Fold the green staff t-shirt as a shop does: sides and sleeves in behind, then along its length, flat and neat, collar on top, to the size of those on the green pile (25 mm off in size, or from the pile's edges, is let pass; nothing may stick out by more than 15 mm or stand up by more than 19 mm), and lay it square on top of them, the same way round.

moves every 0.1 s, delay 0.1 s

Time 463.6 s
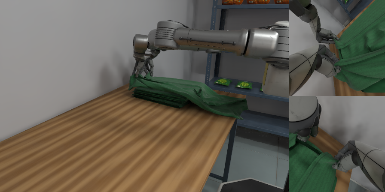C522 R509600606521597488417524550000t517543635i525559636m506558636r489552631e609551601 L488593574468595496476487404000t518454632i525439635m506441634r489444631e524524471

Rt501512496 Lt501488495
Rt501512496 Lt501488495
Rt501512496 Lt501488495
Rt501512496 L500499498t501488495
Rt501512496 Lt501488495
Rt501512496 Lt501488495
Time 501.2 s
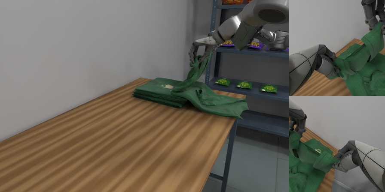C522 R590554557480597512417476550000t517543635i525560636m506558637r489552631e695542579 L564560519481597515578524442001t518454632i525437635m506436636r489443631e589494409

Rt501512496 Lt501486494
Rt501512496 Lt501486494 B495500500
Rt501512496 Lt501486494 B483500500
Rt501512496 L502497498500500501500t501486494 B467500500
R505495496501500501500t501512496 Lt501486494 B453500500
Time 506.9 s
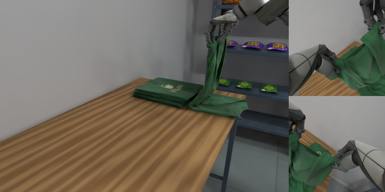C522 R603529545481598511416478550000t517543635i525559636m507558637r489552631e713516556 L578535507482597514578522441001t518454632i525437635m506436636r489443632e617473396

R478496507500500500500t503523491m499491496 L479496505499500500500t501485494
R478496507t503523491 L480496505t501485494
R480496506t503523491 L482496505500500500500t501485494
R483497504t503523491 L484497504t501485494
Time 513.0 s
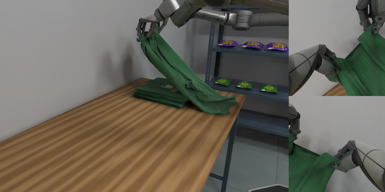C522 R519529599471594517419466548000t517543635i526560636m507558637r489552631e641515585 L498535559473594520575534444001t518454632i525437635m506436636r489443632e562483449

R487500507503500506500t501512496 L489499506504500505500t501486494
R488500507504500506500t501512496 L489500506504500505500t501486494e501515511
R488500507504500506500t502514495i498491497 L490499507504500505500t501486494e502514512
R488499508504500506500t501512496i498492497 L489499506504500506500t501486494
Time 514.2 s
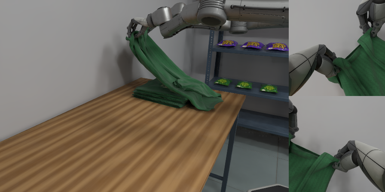C522 R503530609453583529429445543000t517543635i526559636m507558637r489552631e634519576 L484535567455583533566555450001t518453632i525437635m506436636r489443632e562499456

R502498499500500501500t501512496 Lt501486494
Rt501512496 Lt501486494
Rt501512496 Lt501486494
Rt501512496 Lt501486494
R503499499t501512496 Lt501486494
Rt501512496 Lt501486494
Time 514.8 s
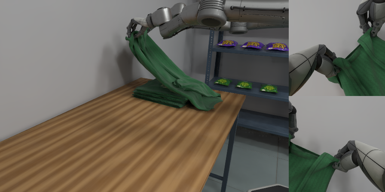C522 R503530609452583529429444543000t517543635i526559636m507558637r489552631e633519575 L484535567455583534566556450001t518453632i525437635m506436636r489443632e562500456

Rt501512496 L503498499t501486494
Rt501512496 Lt501486494
Rt501512496 Lt501486494
Rt501512496 Lt501486494
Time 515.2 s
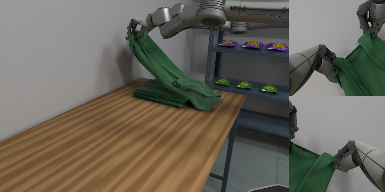C522 R503530609452583529429444543000t517543635i526559636m507558637r489552631e634519576 L484535567455583534566556450001t518453632i525437635m506436636r489443632e562500456

Rt501512496 Lt501486494
Rt501512496 Lt501486494
Rt501512496 Lt501486494
Rt501512496 Lt501486494
Rt501512496 Lt501486494
Rt501512496 Lt501486494
Rt501512496 Lt501486494
Rt501512496 Lt501486494
Rt501512496 Lt501486494
Rt501512496 Lt501486494
Rt501512496 Lt501486494
R502497499t501512496 L502498499t501486494
R502495499t501512496 L502496499t501486494
R502493499t501512496 L501493499t501486494
R502490499t501512496 L501490498t501486494
R502488499t501512496 L501488499t501486494
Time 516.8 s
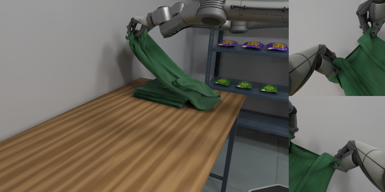C522 R503528609452583529429444543000t517543635i526559636m507558637r489552631e633518575 L484533567455583534566556450001t518453632i525437635m506436636r489443632e562499457

R502486499t501512496 L501486499t501486494
R502484499t501512496e495487495 L501485500t501486494
R503483499t501512496 L501485499t501486494
R503484498t501512496 L501486499t501486494
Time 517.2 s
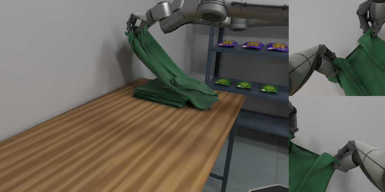C522 R503522609452583529429444543000t517543635i526559636m507558637r489552631e633515575 L483528568455583534566556450001t518453632i525437635m506436636r489443632e562496457

R502485498t501512496 L501485499t501486494e505492508
R501485498t501512496 L501485500t501486494
R502485499t501512496 L501485499t501486494
R503485499t501512496 L501486499t501486494
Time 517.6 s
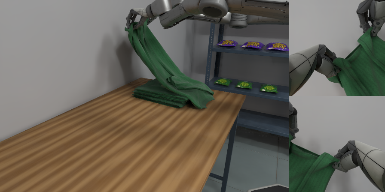C522 R503517609452583529429444543000t517543635i526559636m507558637r489552631e632511575 L483523568455583534566556450001t518453632i525437635m506436636r489443632e563491458

R503486499t501512496 L501487499t501486494
R502490498t501512496 L501490499t501486494
R502492498t501512496 L501493499t501486494
R502495499t501512496 L502496499t501486494
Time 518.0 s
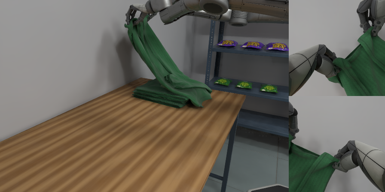C522 R503512609452583529429444543000t517543635i526559636m507558637r489552631e632508575 L483518568455583534566556450001t518453632i525437635m506436636r489443632e564489458

R502497499t501512496 L502497499t501486494
Rt501512496 Lt501486494
Rt501512496 L502499498t501486494
Rt501512496 Lt501486494
Rt501512496 Lt501486494
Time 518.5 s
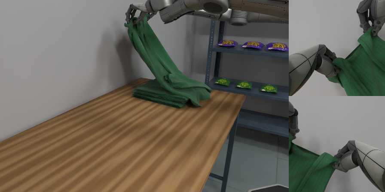C522 R503511609452583529429444543000t517543635i526559636m507558637r489552631e632507575 L483517568455583534566556450001t518453632i525437635m506436636r489443632e564488459

Rt501512496 Lt501486494
R504499499t501512496 L502500498t501486494
Rt501512496 Lt501486494
Rt501512496 Lt501486494
Rt501512496 Lt501486494
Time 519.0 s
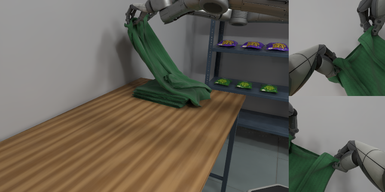C522 R504511609452583529429444543000t517543635i526559636m507558637r489552631e632507575 L483518568455583534566556450001t518453632i525437635m506436636r489443632e564488458

Rt501512496 Lt501486494
Rt501512496 Lt501486494
Rt501512496 Lt501486494
Rt501512496 Lt501486494
Rt501512496 Lt501486494
R502497498t501512496 L502497498t501486494
R502495498t501512496 L502495498t501486494
R503492498t501512496 L502492498t501486494
R503490498t501512496 L502490498t501486494
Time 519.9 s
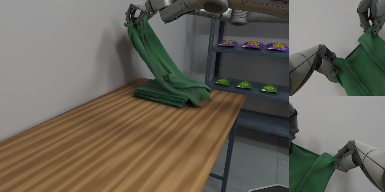C522 R504510609452583529429444543000t517543635i526559636m507558637r489552631e632507575 L483517568455583534566556450001t518453632i525437635m506436636r489443632e564488458

R503488499t501512496 L502488499t501486494
R503487498t501512496 L502488499t501486494
R503488498t501512496 L502489498t501486494
R502490499t501512496 L501490498t501486494
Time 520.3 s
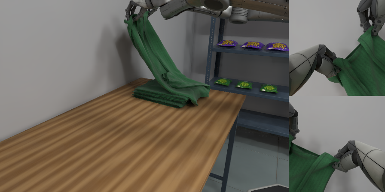C522 R504506608452583529429444543000t517543635i526559636m507558637r489552631e632505574 L483512568455583534566556450001t518454632i525437635m506436636r489443632e565485459

R502492499t501512496 L501492498t501486494
R502494498t501512496 L502495499t501486494
Rt501512496 L502497498t501486494
Rt501512496 Lt501486494
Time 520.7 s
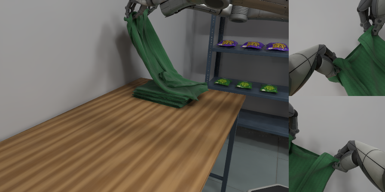C522 R504503608452583529429444543000t517543635i526559636m507558637r489552631e631503574 L482510568455583534566556450001t518454632i525437635m506436636r489443632e565484459

Rt501512496 Lt501486494
Rt501512496 Lt501486494
Rt501512496 Lt501486494
Rt501512496 Lt501486494
Rt501512496 Lt501486494
Rt501512496 Lt501486494
Rt501512496 Lt501486494
Rt501512496 Lt501486494
R503501499t501512496 L502502499t501486494
R502505499500500499500t501512496 L501505499500500499500t501486494
R502509498t501512496 L501509498499500499500t501486494
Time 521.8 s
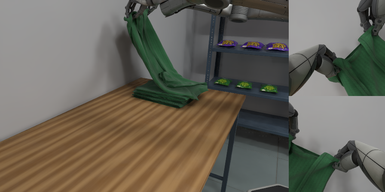C522 R504503608452583529429444543000t517543635i526559636m507558637r489552631e631503574 L482510568455583534566556450001t518454632i525437635m506436636r489443632e565484459

R502512497499500499500t501512496 L501512498499500499500t501486494
R502515498499500498500t501512496 L501516498499500498500t501486494e502509510
R501516498498500497500t501512496 L501517499498500498500t501486494
R502517498498500497500t501512496 L501516498498500498500t501486494
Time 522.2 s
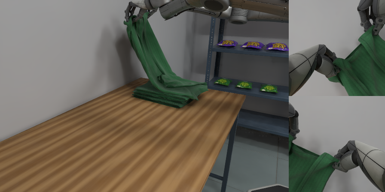C522 R504509608454584528428446543000t517543635i526559636m507558637r489552631e631505574 L482515568457584533567554449001t518454632i525437635m506436636r489443632e565486460

R503516498498500497500t501512496 L501516497498500497500t501486494
R503516498498500497500t501512496 L501516498498500497500t501486494
R503515498498500497500t501512496 L502516498497500497500t501486494
R505515497498500496500t501512496e496501494 L504516498497500496500t501486494
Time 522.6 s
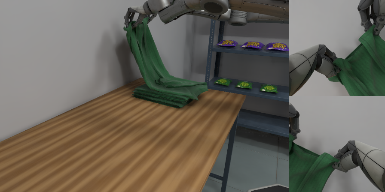C522 R504516608458587525425451545000t517543635i526559636m507558637r489552631e630507572 L481523568460587530569550448001t518454632i525437635m506436636r489443632e566489462

R507515496497500495500t501512496e496500495 L505516496497500496500t501486494
R510514494497500495500t501513496e499504498 L508516495496500496500t501486494
R513513492497500495500t501512496e503505503 L511514493496500496500t501486494
R514510492497500495500t501512496 L513509492497500495500t501486494
